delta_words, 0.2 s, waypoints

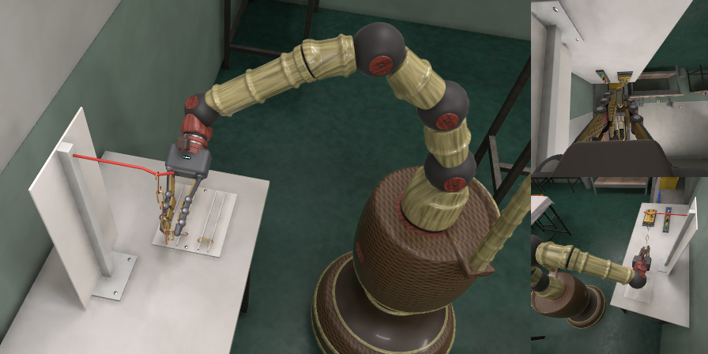R -145 927 631, -17 41 -90, 98 0 -19, 14. Base. Camera 1138, 5 76 64, 100 -6 0

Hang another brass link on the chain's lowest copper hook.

R left 1 near 6 ccw 1 close 6 B500500500
